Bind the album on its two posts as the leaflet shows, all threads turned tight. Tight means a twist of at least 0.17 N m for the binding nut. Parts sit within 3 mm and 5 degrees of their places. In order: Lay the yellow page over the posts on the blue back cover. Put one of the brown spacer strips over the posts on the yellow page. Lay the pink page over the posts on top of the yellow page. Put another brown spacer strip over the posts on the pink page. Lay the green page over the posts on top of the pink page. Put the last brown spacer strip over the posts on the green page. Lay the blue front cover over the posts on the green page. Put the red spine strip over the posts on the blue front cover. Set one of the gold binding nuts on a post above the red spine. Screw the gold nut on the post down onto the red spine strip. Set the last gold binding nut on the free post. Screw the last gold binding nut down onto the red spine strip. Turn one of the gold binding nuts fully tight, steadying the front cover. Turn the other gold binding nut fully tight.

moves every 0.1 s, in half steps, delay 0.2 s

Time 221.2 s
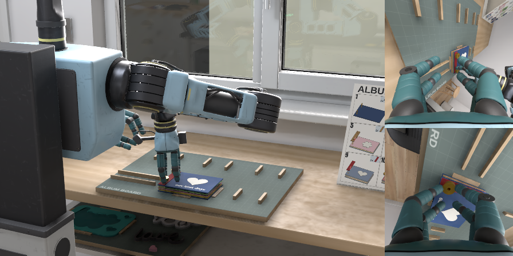C517 R484659660507600498525500597019t518483630i519518631m481511628r481489628e537601612 L456644700573562470555422471031t519523631i519476631m481476631r481524631e342614696

R483498484500650500500
R479498487500650500500r500501500
R479498494500648500500
R477500497500648500500
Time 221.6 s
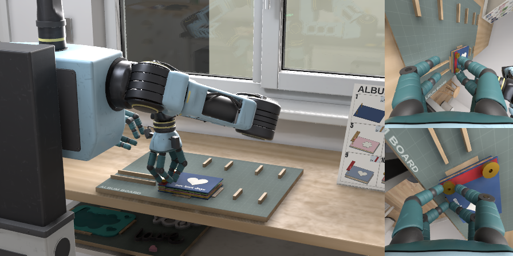C517 R481659658503600493589500546018t518483630i519518631m481507627r481493627e536605611 L456644700573562470555422471031t519523631i519476631m481476631r481524631e342614696

R478500502500650500500
R478500506500650500500
R481498509500650500500
R484498513500650500500
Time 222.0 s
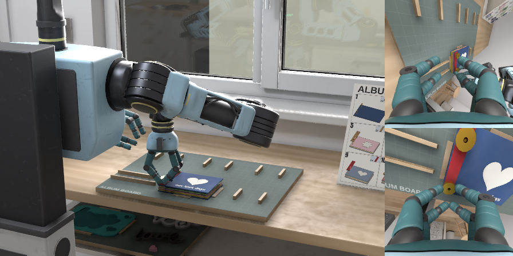C517 R478659658497600492594500465018t518483630i519518631m481507627r481493627e535609610 L456644700573562470555422471031t519523631i519476631m481476631r481524631e342614696

R487498516500650500500
R491500518500650500500e491518496
R496500520500650500500
R501500520500650500500
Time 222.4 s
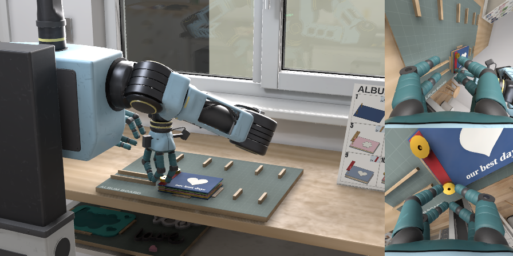C517 R475659661492600497527500404018t518483630i519518631m481507627r481493627e533613609 L456644700573562470555422471031t519523631i519476631m481476631r481524631e342614696

R505498519500650500500
R508498518500650500500
R511498515500650500500
R514500512501650498500
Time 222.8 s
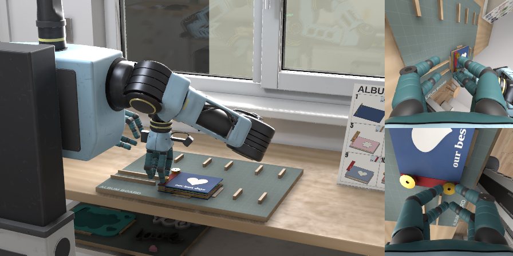C517 R475659664493600503455499411018t518483630i519518631m481507627r481493627e532616608 L456644700573562470555422471031t519523631i519476631m481476631r481524631e342614696

R518498509501650498500
R519498506501650498500
R522498500502650501500
R520500498502642501500
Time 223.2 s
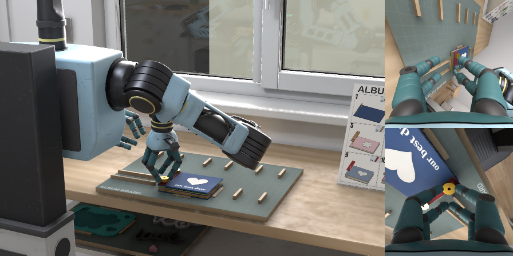C517 R478659666498600507404500473018t518483631i519518631m481507627r481493627e529621606 L456644700572562470555422471031t519523631i519476631m481476631r481524631e343614696

R515500495500602500500
R506500496500558500500
hold
hold
